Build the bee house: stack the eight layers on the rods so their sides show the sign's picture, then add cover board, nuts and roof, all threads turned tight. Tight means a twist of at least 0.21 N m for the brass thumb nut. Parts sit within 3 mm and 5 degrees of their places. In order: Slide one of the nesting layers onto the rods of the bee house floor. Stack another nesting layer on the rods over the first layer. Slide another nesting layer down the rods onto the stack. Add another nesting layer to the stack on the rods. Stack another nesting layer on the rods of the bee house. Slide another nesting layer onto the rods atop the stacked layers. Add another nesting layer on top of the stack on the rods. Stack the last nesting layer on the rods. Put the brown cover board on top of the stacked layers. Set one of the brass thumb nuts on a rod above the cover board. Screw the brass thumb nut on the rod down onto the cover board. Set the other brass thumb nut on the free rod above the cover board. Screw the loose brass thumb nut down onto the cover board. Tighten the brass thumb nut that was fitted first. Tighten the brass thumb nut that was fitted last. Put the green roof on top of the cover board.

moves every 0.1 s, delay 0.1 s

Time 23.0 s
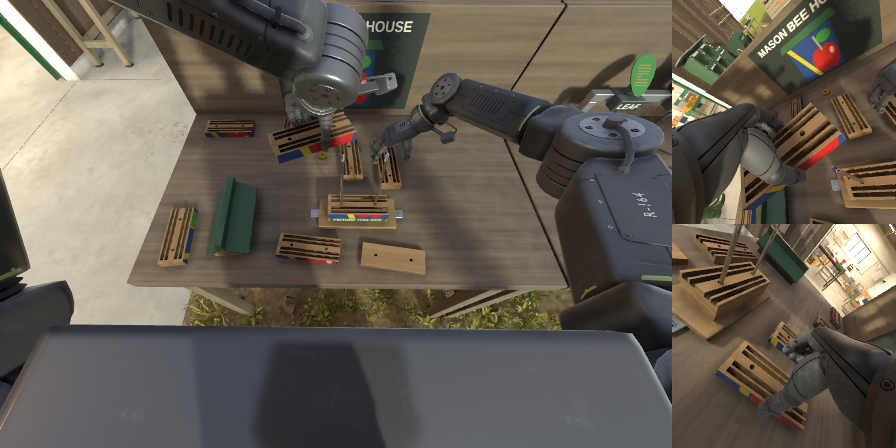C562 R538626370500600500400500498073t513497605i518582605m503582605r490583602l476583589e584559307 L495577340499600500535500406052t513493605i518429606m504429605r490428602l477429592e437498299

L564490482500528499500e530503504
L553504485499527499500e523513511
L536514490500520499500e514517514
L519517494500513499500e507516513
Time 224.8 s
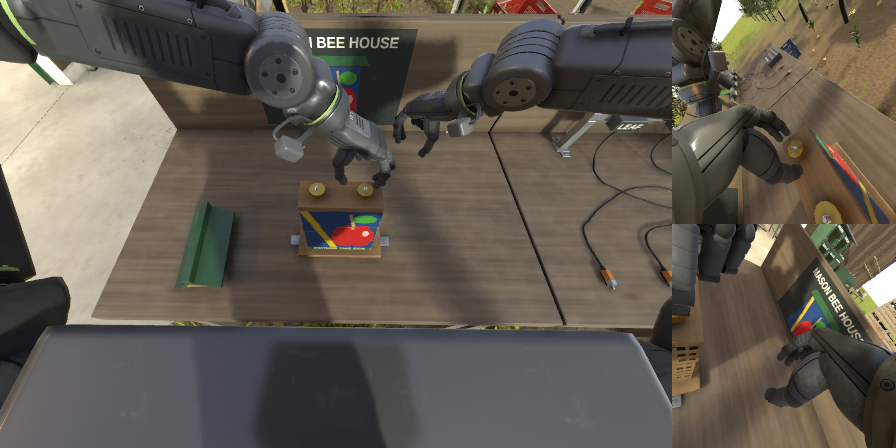C562 R535583340500600500434500575040t512513604i520565605m505565605r491534556l482533550e611524282 L509576315500600500400500499041t512487604i520434605m505434605r492466553l482467549e415514301

R446494469500480500500e476487522 L438452499e448505462
R441493466500478500500e470485525 L437452499500500501500
R439493464500477500500e465485527 L437452499
R438493464500476500500e462488528 L442456499
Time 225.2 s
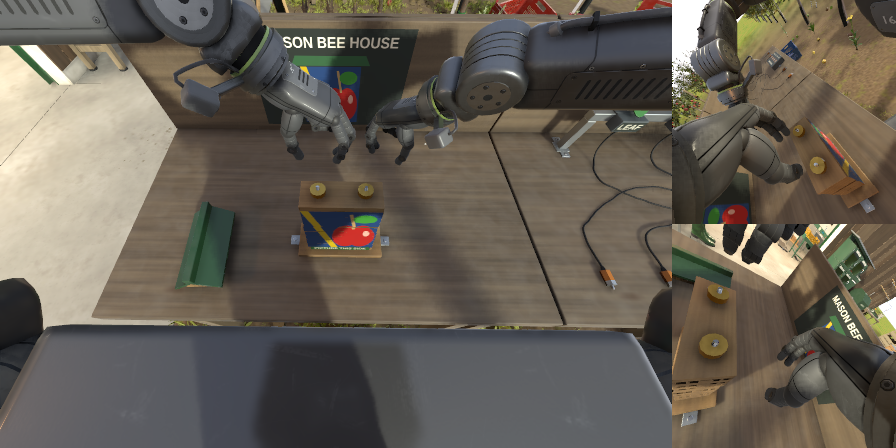C562 R521582332501600500421500562040t512513604i520565605m505565605r491534556l482533550e606520288 L491562315501600500400501499041t512487604i520434605m505434605r492466555l482467550e399515290

R439493464499477500500e460490528 L448461499
R444493467499478501500e461492525 L460469499
R452494471499481501500 L471478499
R464495478500486501500 L484486499
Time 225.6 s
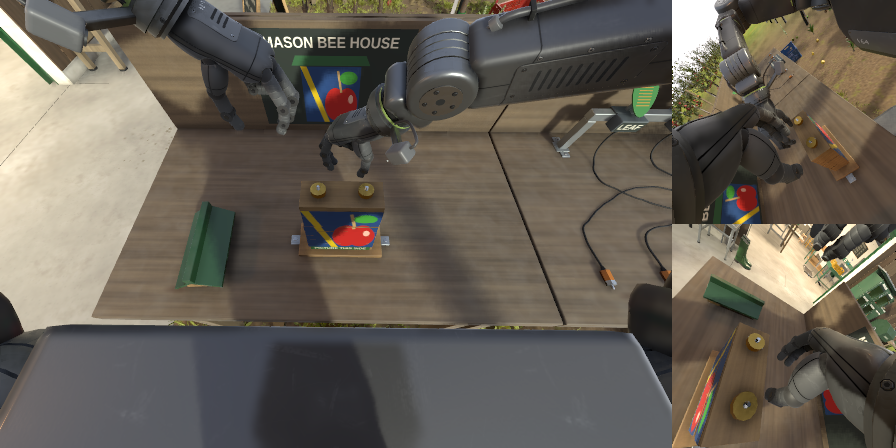C561 R502580322501600500409501540040t512513604i520565605m505565605r491534556l482533550e594516296 L475549315500600500400500499041t512487604i520434605m505434605r492466555l482467550e389517280

R475497484500490501500
R486501490 L498497499
R494507494
R499513497
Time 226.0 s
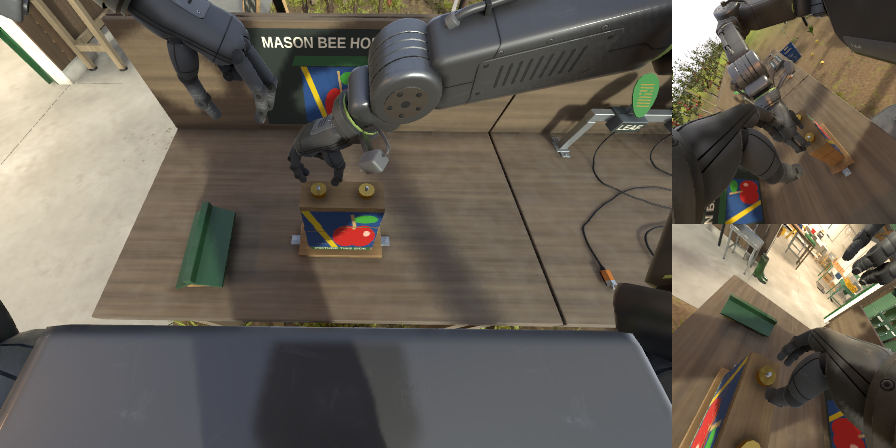C561 R493579316501600500404501528040t512513604i520565605m505565605r491534556l482533550e586515300 L471546315500600500400500499041t512487604i520434605m505434605r492466555l482467550e387518278

R500518498
R501518499
R501515499
R501510499
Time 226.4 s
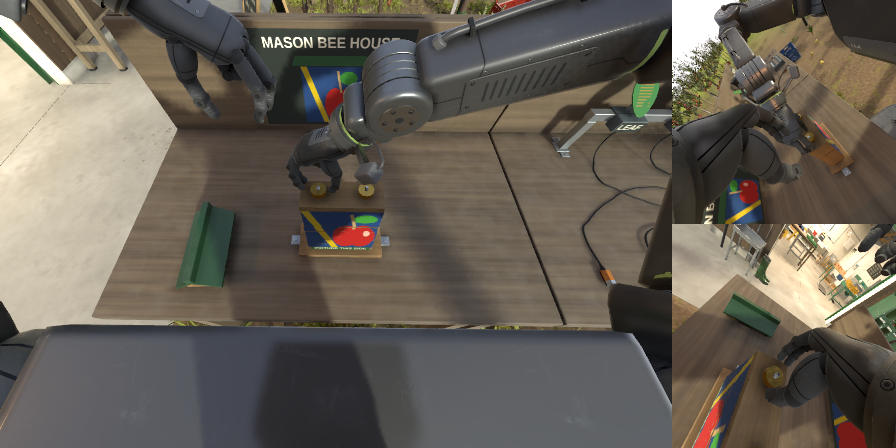C561 R492584316500600500404500527040t512513604i520565605m505565605r491534556l482533550e585518302 L471546315500600500400500499041t512487604i520434605m505434605r492466555l482467550e387518278

hold
hold
Ri500501500
hold
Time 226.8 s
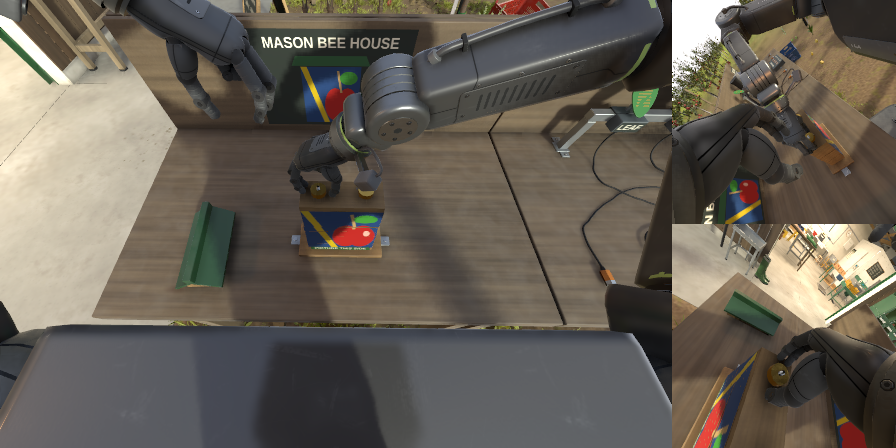C561 R492586316500600500404500527040t512513604i520565605m505565605r491534556l482533550e585519302 L471546315500600500400500499041t512487604i520434605m505434605r492466555l482467550e387518278

Rm500501500
hold
hold
L502499499
Ri499501500
hold
hold
L501500499
Ri500501500m500501501
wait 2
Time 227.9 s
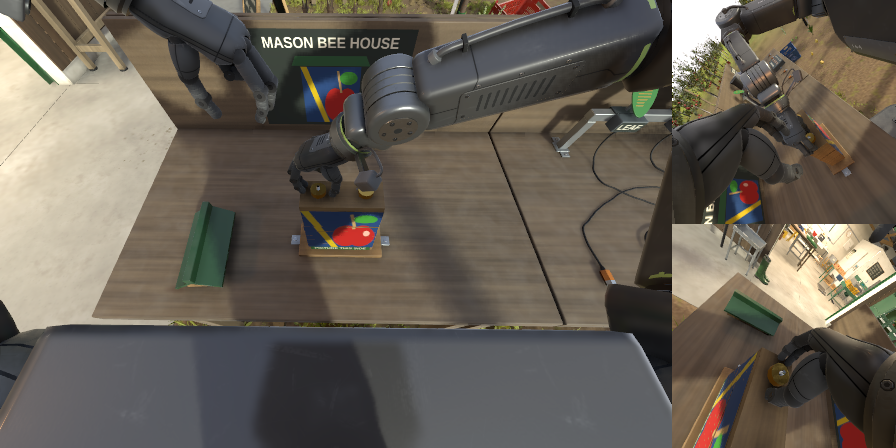C561 R492586316500600500404500527040t512513604i519566605m505565605r491534556l482533550e585519303 L471546315500600500400500499041t512487604i520434605m505434605r492466555l482467550e388518278

Rt500505500i500496500m500495500
R501500498t500508500i500493500m500492500
Rt500512500i500488500m500488500
Rt500511500i500489500m500489500
Rt501509498i500497499m500497499r500500499l500500499
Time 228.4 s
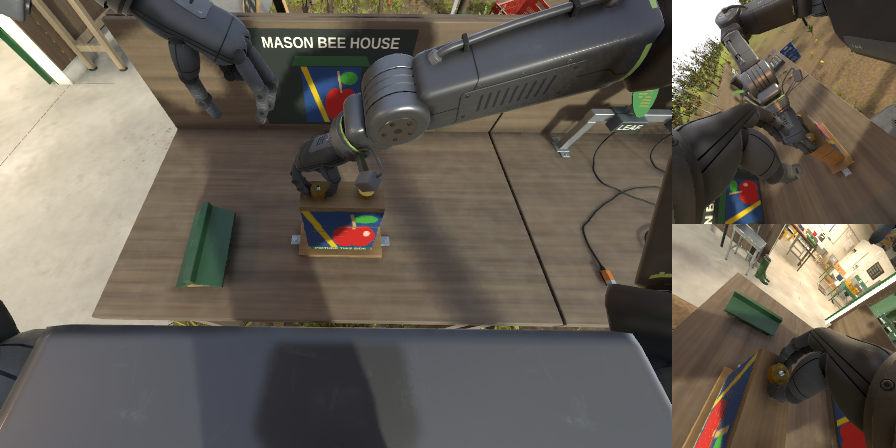C561 R492586316500600500404500527025t512519605i520557605m505556605r491534556l482533550e585519302 L471546315500600500400500499041t512487604i520434605m505434605r492466555l482467550e388518278

R501501499t502519494i499495498m500495497r500500498l500500498
Rt504528489i498490496m499490494r500500497
R500500499500501500500t503526490l501500498
R499500500500506500500t504528488i499485495m499486494r500500498l501501498
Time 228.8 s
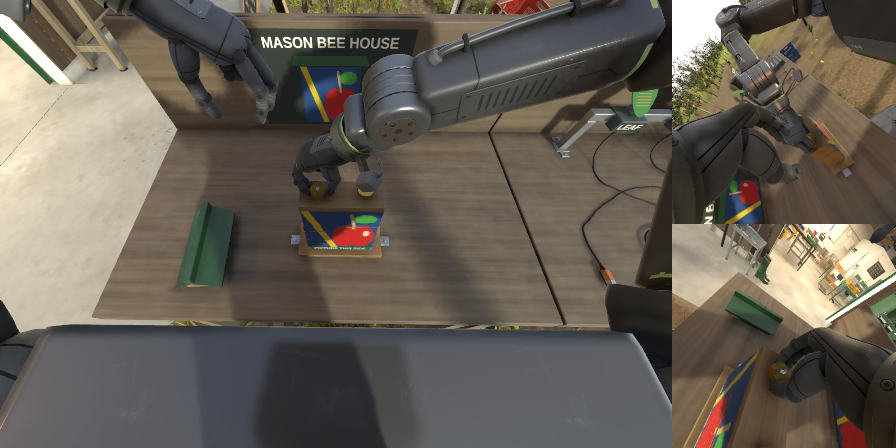C561 R492586315500600500404500527020t512523604i519556605m505555604r492534554l482533548e585519302 L471546315500600500400500499041t512487604i520434605m505434605r492466555l482467550e387518278

R499500500500513500500t504528489r500500498e495491499
R500500500500522500500m500487495r500500498l500500498
R500500499500530500500r500500498l500500498
R500500499501534500500
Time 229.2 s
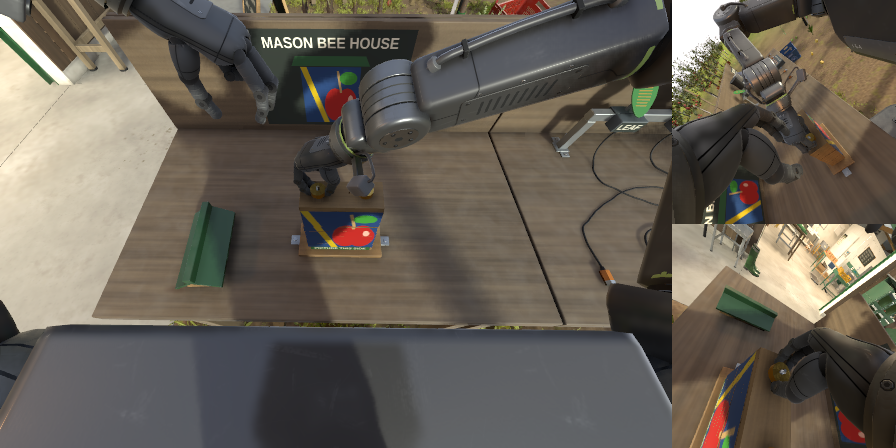C561 R492586316501600499409501541018t509523604i521554604m505554604r492533551l482533546e584517302 L471546315500600500400500499041t512487604i520434605m505434605r492466555l482467550e387518278

R500500500501536500500t509528488i497488496r500500498l500501498
R501499500501533500500
R501499501501528501500t513529488m499486494r500501498e484496504
R501499501501519501500t516528488l500501499
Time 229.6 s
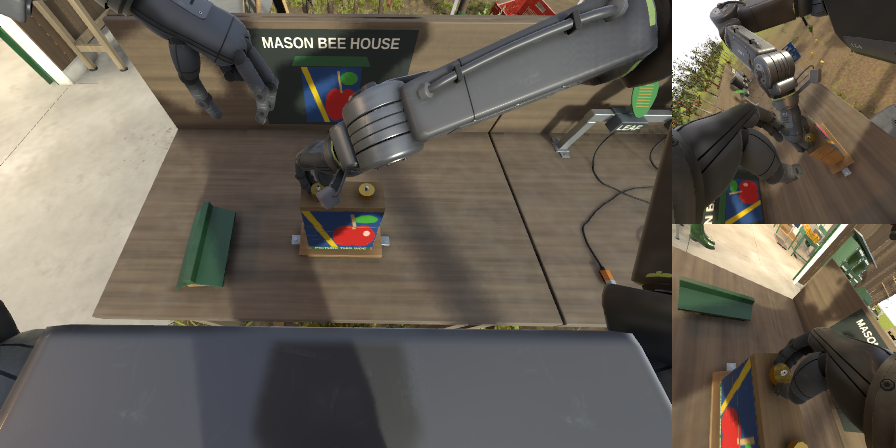C561 R492586315501600500428501570017t504524603i521552604m505555605r492533549l482534544e581516303 L471546315500600500400500499041t512487604i520434605m505434605r492466555l482467550e388518278

hold
Rt518528488i496488495r500501499
hold
Rt519528488i496487495r500501499
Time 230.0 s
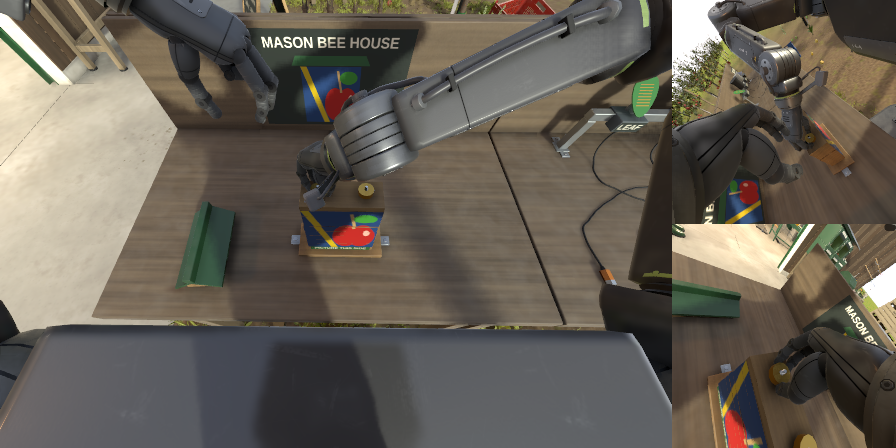C561 R492586316500600500437500578016t504525603i521553604m504553604r492535548l482535543e578515304 L471546315500600500400500499041t512487604i520434605m505434605r492466555l482467550e388518278

hold
R500499499500502499500t520528488m501490495r500501499
R499499497500506499500m501494497
R498500496500510499500
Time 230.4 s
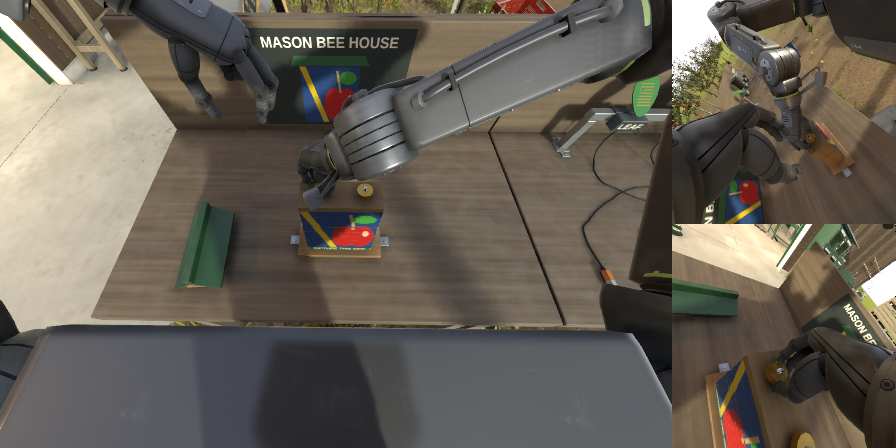C562 R492586316500600500438500579015t508524603i520554605m504549603r492536547l482535543e577514303 L471546315500600500400500499041t512487604i520434605m505434605r492466555l482467550e387518278

R497500496500514500500
R497500497500515500500
Rt517528487i497484494m500493497
R497500498500507500500
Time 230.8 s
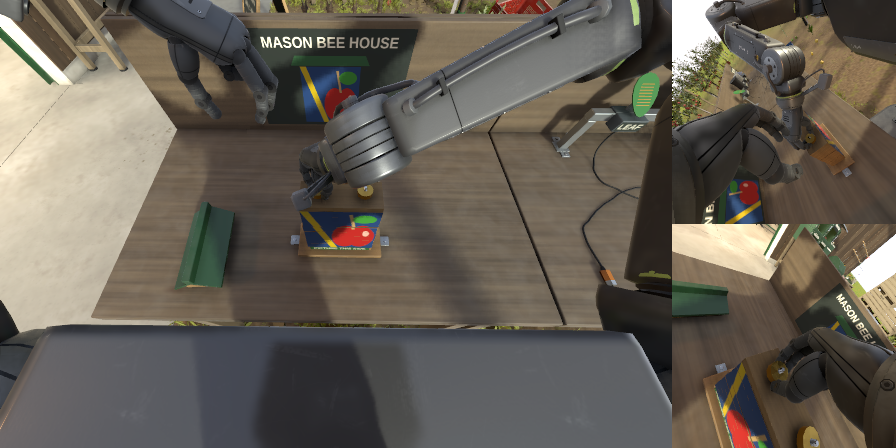C562 R493586316500600500449500586017t511524604i520555605m505552603r492536547l482535543e575514304 L471546315500600500400500499041t512487604i520434605m505434605r492466555l482467550e387518278

hold
hold
R498500498
hold
Rt511522492i499488496m500493497 Lt500498500i500502500m500502500
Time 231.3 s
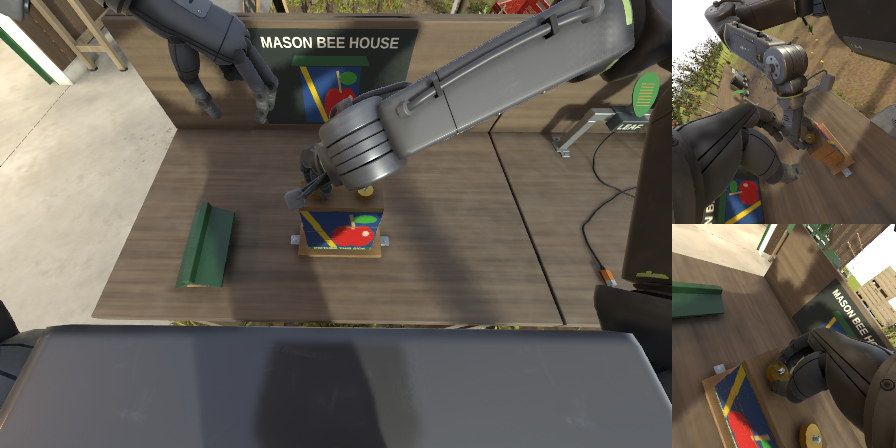C562 R493586316500600500452500588017t511524604i519555605m505552604r492536547l482535543e573514305 L471546315500600500400500499041t512487604i520434605m505434605r492466555l482467550e387518278

Rt504508498i499496499m500497499 L496504498t500495500
Rt500499500i500501500m500501500 L492509497t501486498i499506500m500506499r500500499l500500499
Rt500499500m500501500 L484520496t500498500i500501500m500501500r499500500l500500501
Rt501499500i500502500m500502500 L477530495t500503501r500500501
Rt502498500i500503500m500502500 L469542494500499500500r500500501l500500501
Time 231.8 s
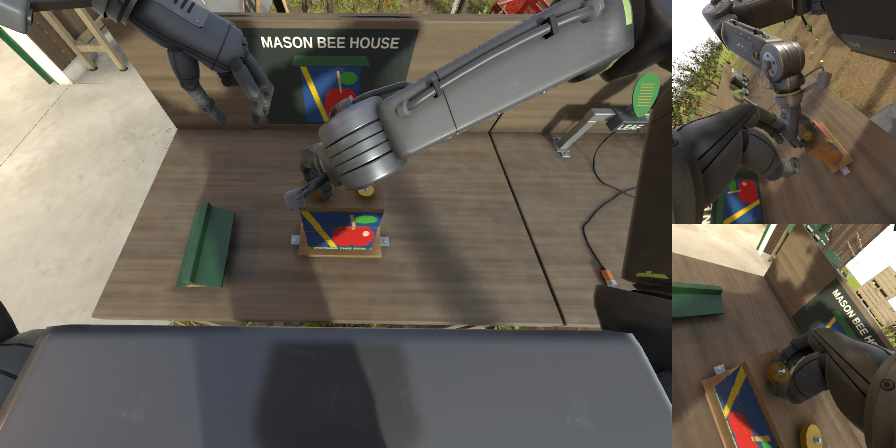C562 R492586316500600500453500588020t509521604i519556605m505553604r492536547l482535543e573514305 L469549315500600500400500499028t513479603i519438605m505438604r492466555l482467550e386520277

Rt503494500i500506500m500506500r500499501l500500501 L463550493
Rt504490500i500510500m500512500l500499503 L459556492500499500500t500501500
R500499499t504490500i500510500m500510501r500500504 L457559491500499500500
R501495499t504492500i501509500m500506501r500499504l501499504 L457559491
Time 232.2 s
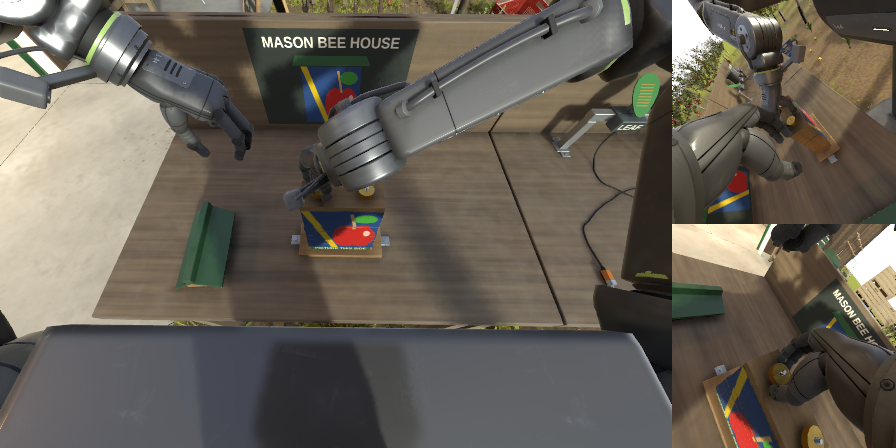C561 R492586316500600500453500588031t511516604i519561605m505560604r492535547l482535544e574514305 L459563314500600500400500498036t513485605i520436605m505436605r492466556l482467551e379530270

R501489499t501498501i501507501r500499506l500500503 L457559491500499500500
R504479501500499500500t499502501i501501501 L458559491
R509471504500498500500i500496500r500499504l500500501 L458559491500499501500
R524475512500496500500l501499502e533491482 L458559491500499501500
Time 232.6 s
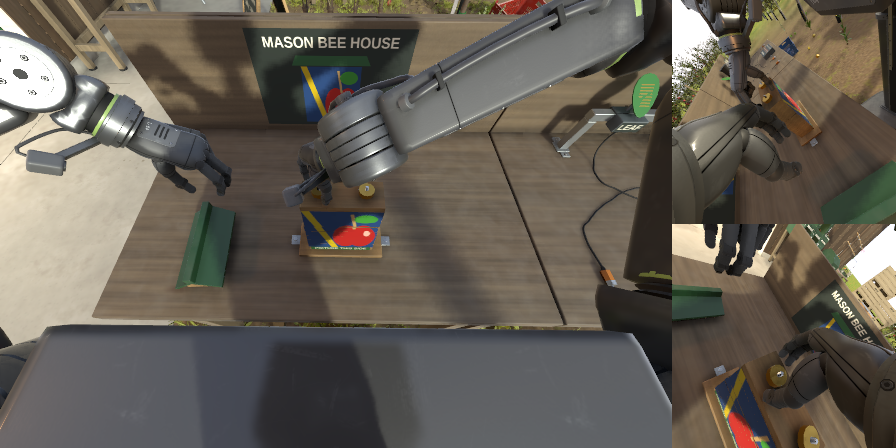C561 R492584316500600500453500588046t514510604i520571605m505566605r492534553l482534548e574512304 L447579312501600500400501498036t513485605i520436605m505436605r492466556l482467551e373541258

R540484521500495500500 L458558491
R553495528500493500500 L461554492500499501500
R559502531500493500500 L466548493
R561507532500493500500 L474537494500499501500
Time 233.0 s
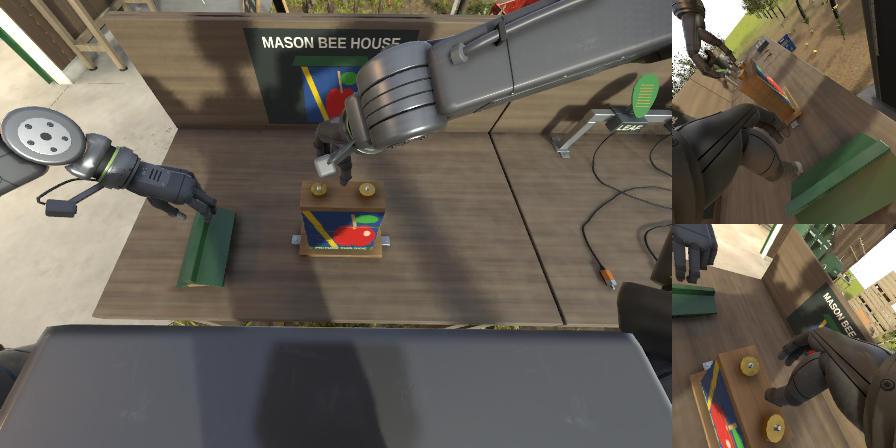C561 R502577321500600500448500586041t512512605i520566605m505566605r492533555l482533550e587512298 L432600309501600500400501497036t513485605i520436605m505436605r492466556l482467551e372547248

R561510532500493500500e550524471 L481525495
R561512532500493500500e545523470 L489514496
R560512532500494500500
R556511529501494499500
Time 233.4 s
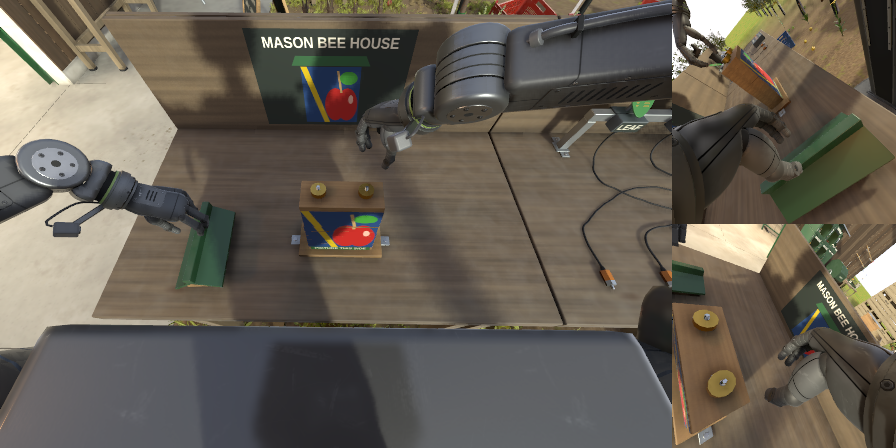C561 R518579330500600500443500582041t512512605i520566605m505566605r492533555l482533550e604519289 L425609308501600500400501496036t513485605i520436605m505436605r492466556l482467551e371549245

R549510525501495499500
R537507519501496499500
R525504513
R514502507
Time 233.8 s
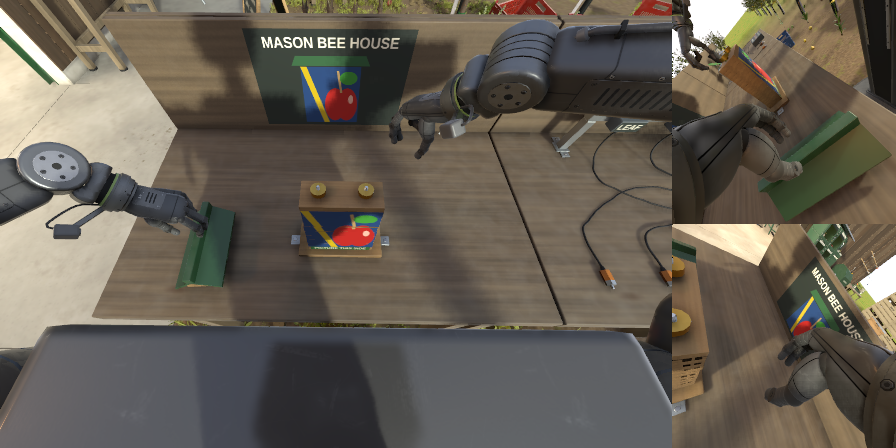C561 R534583339500600500438500578041t512512605i520566605m505566605r492533555l482533550e612525282 L424610308500600500400500496036t513485605i520436605m505436605r492466556l482467551e371549244

R507501503
hold
hold
hold
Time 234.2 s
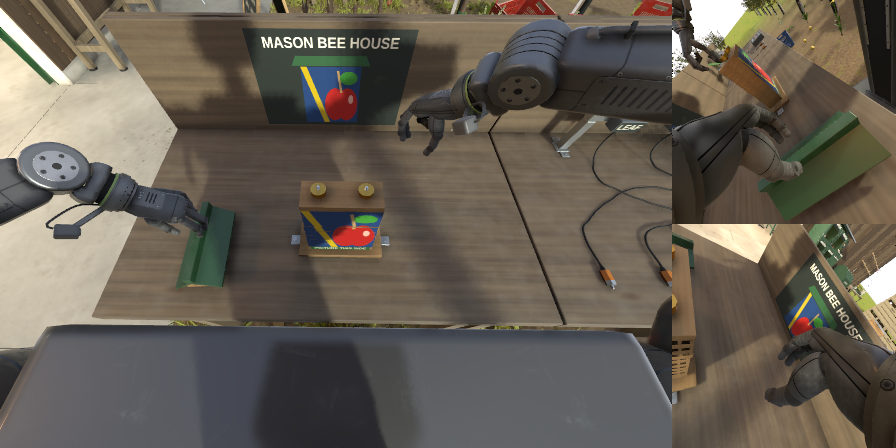C561 R539584342501600500437500577041t512512605i520566605m505566605r492533555l482533550e614527281 L424610308500600500400500496036t513485605i520436605m505436605r492466556l482467551e371549244

hold
hold
R501499499
hold
R502499499
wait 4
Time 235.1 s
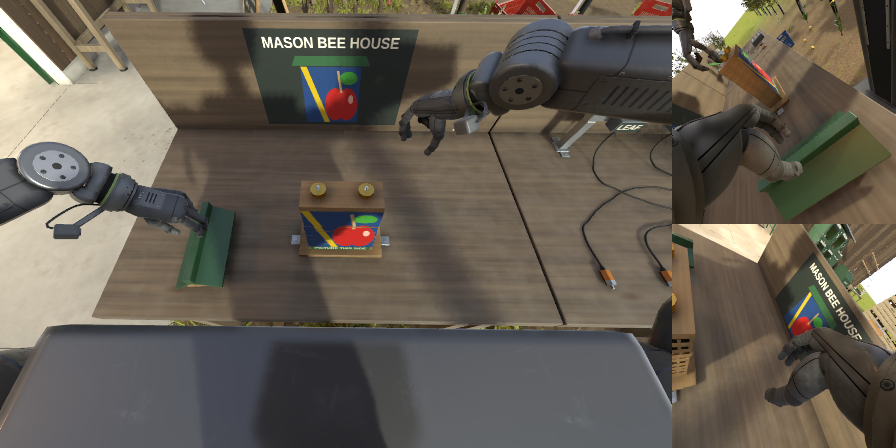C561 R540584342501600500437500577041t512512605i520566605m505566605r492533555l482533550e614527281 L424610308500600500400500496036t513485605i520436605m505436605r492466556l482467551e371549245

L501504500
L501510500
L501519500
L501525500
L500525499
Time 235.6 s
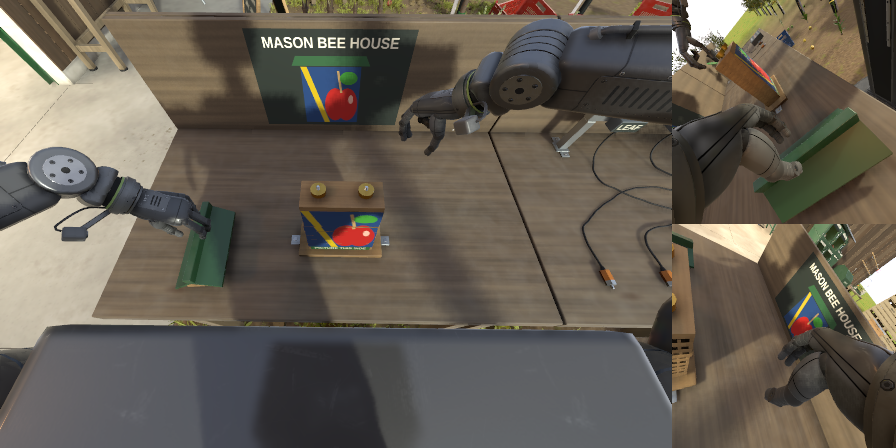C561 R540584342501600500437500577041t512512605i520566605m505566605r492533555l482533550e614527281 L424613308500600500400500496036t513485605i520436605m505436605r492466556l482467551e371549246

L500521499t500497500i500502500m500502500
L501513499t500495500i500504500m500504500
Lt500495500
L501502499t500495500i500504500m500504500
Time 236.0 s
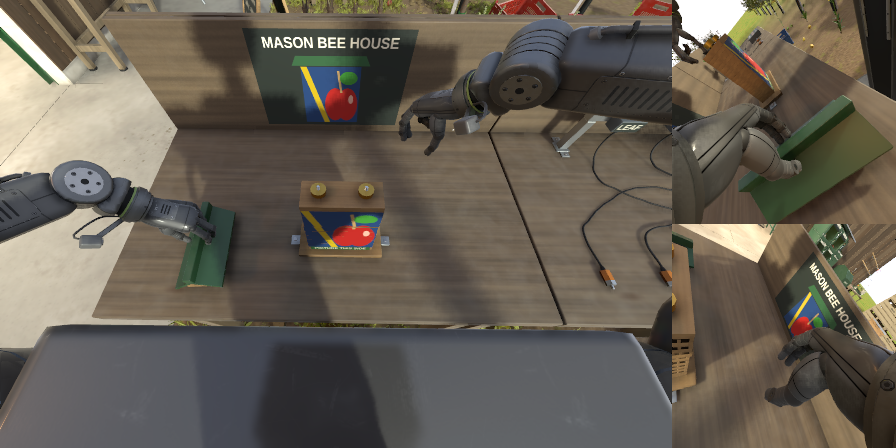C561 R540584342501600500437500577041t512512605i520566605m505566605r492533555l482533550e614527281 L424620308500600500400500496032t513483605i520438605m505438605r492466556l482467551e371549248

Lt500496500i500504500m500504500
L500500499t500496500m500504500
Lt500496500i500504500m500504500
Lt500496500i500503500m500504500
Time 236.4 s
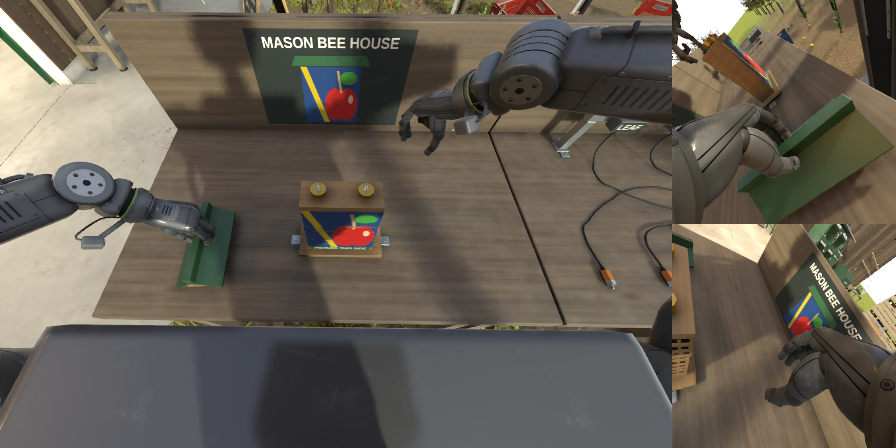C561 R540584342501600500437500577041t512512605i520566605m505566605r492533555l482533550e614527281 L424621308500600500400500496021t513477605i520443605m505444605r492466556l482467551e371549248

Lt500496500i500504500m500504500
Lt500496500i500504500m500504500
Lt500495500m500504500
Lt500499500i500500501m501500500
Lt500494498i499501500m500502499r500500499l500500499
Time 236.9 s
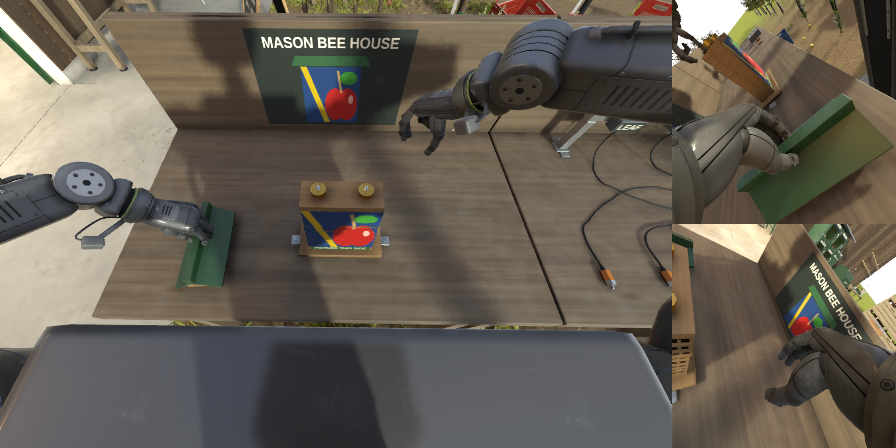C561 R540584342501600500437500577041t512512605i520566605m505566605r492533555l482533550e614527281 L424621308500600500400500496014t513473605i520447605m505448606r492466556l482467551e371549248

Lt501488495i499504498m500505497r500500498l501500498
L500499499t501484494i499507497m499507497r500500497
L501494499t501486495l501500498
L502487500500499500500m500508497r500500498l500500498
L508476503500497500500r500500498l500500498
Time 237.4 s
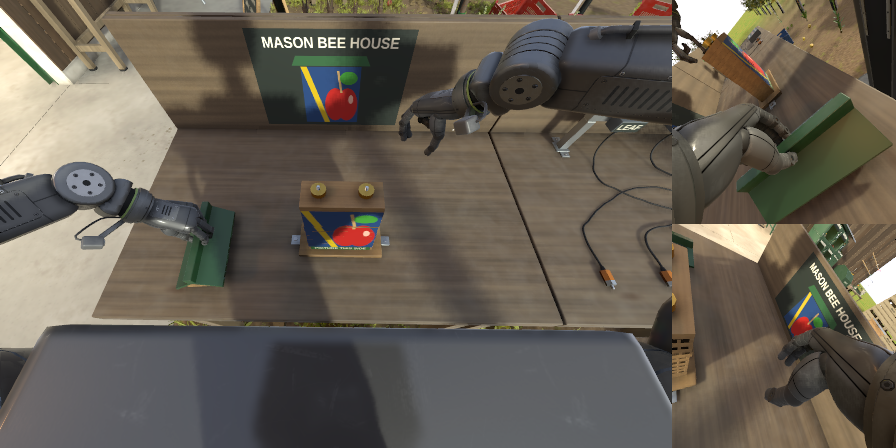C561 R540584342501600500437500577041t512512605i520566605m505566605r492533555l482533550e614527281 L424621308500600500400500496012t513472604i520447605m505448605r492466553l483467548e371549248

L515465507500495500500r500500498l500500498
L525454511500493500500
L532446514500491500500r500500498l500500498
L537441517500489500500
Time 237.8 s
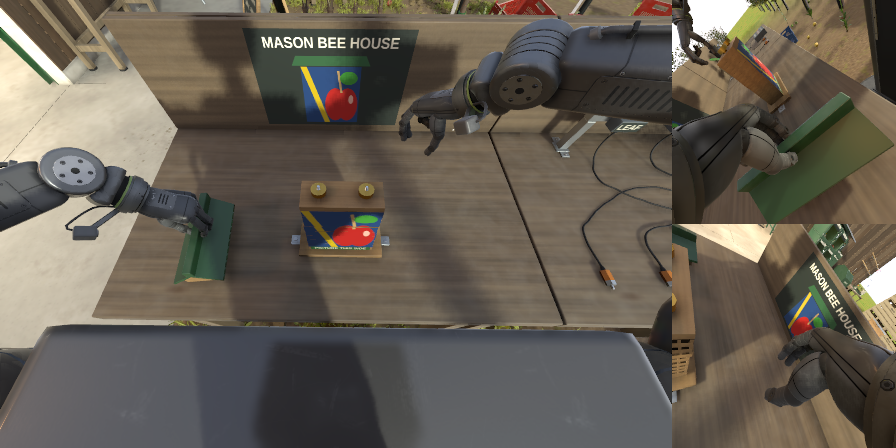C561 R540584342501600500437500577041t512512605i520566605m505566605r492533555l482533550e614527281 L428612310500600500400500491012t513472604i520448605m506448605r492466551l482467546e371548248

L539439517500488500500
L540439517500487500500r500499498l500499498e506482527
L541439517500485500500e508477531
L543440516500483499500
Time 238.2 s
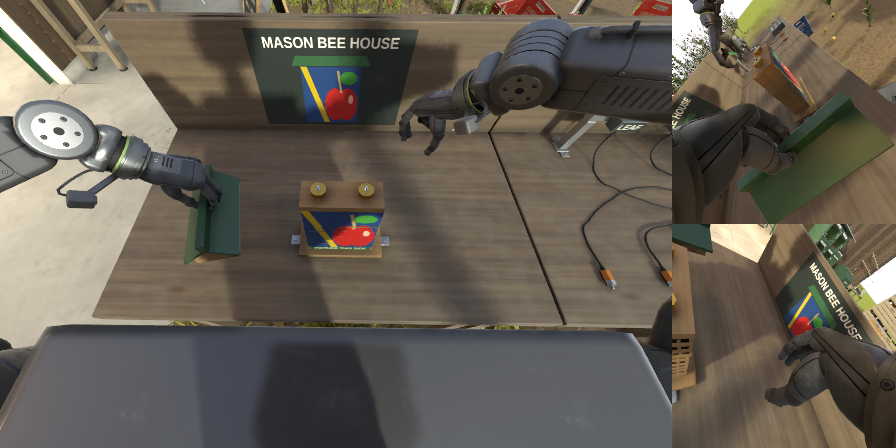C561 R540584342501600500437500577041t512512605i520566605m505566605r492533555l482533550e614527281 L439594315500600500402500480012t513472604i520448605m506448605r492466549l482467544e372545254

L544441515500481499500
L547443513501477499500r499499499l500499499
L551447511501473500500
L554454507501468500500
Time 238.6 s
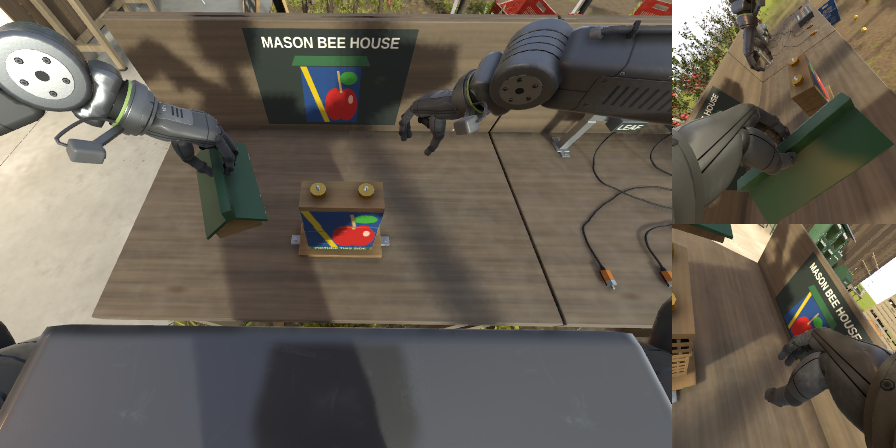C561 R540584342501600500437500577041t512512605i520566605m505566605r492533555l482533550e614527281 L453576321500600499408500461012t513472604i520448605m506448605r492465548l482466543e375537264

L556462502500465499500e532453538
L557470497500462499500
L557476494501461499500
L556483490501461499500
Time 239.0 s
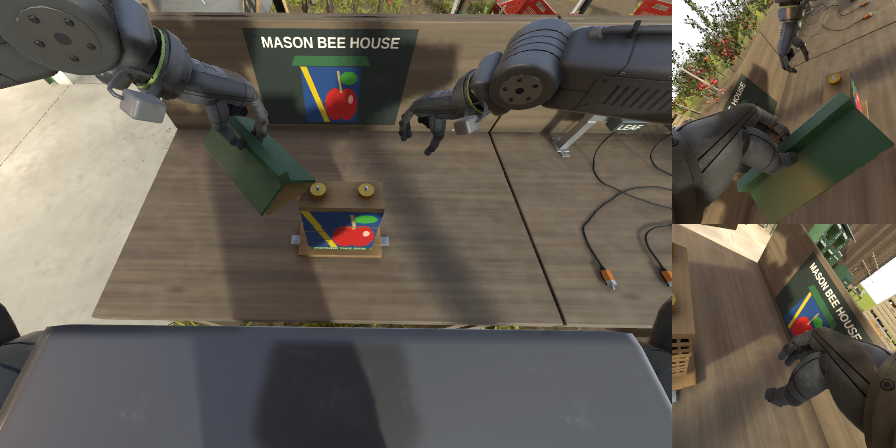C562 R540584342501600500437500577041t512512605i520566605m505566605r492533555l482533550e614527280 L469563322499600499427499432012t513472604i520448605m506448605r491465547l482465542e384523276

L556487488501461499500e565445534
L556492487501461498500e576443528
L555495486501461499500e586439516
L551501486501464499500e589441504
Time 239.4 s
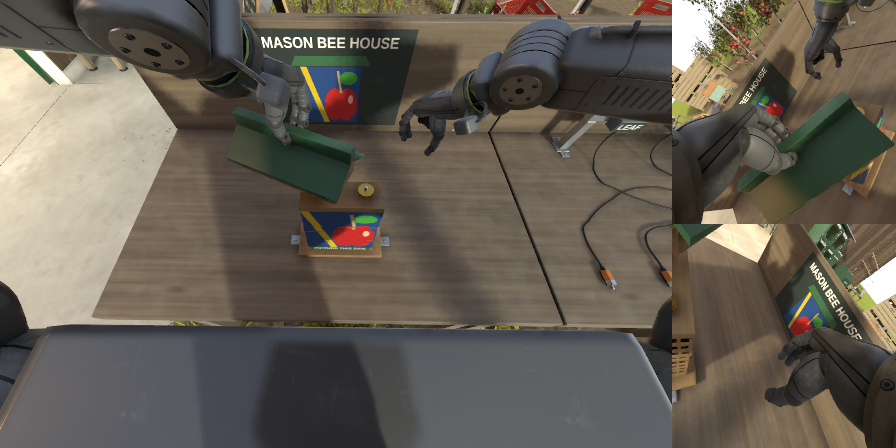C562 R539584342501600500437500577041t512512605i520566605m505566605r492533555l482533550e614527280 L484559320499600499455498411012t513472604i520448605m506448605r491465547l482465542e403506287

L544507488501469499500e585449493
L530512491501478499500e565464490
L516514495e542479492
L505511497
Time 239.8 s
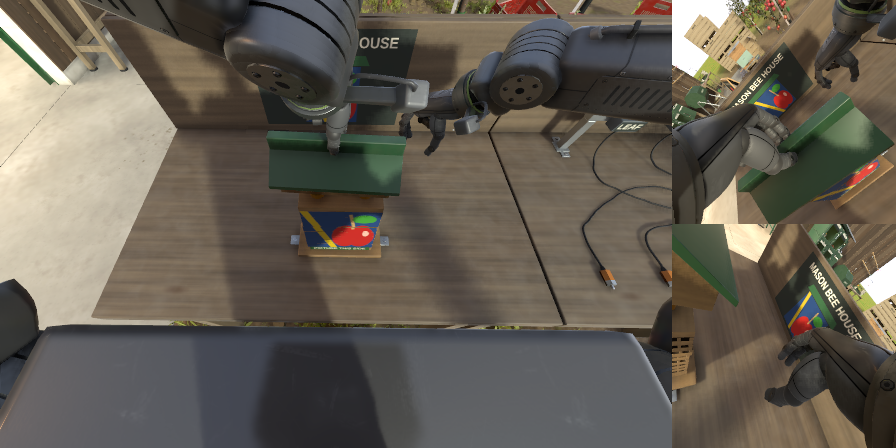C561 R539584342501600500437500577041t512512605i520566605m505566605r492533555l482533550e613527281 L501560316500600499493499400012t513472604i520448605m506448605r491465547l482465542e428489287

hold
R498500499
Lt502486495i499505498m499508496r500499500
hold
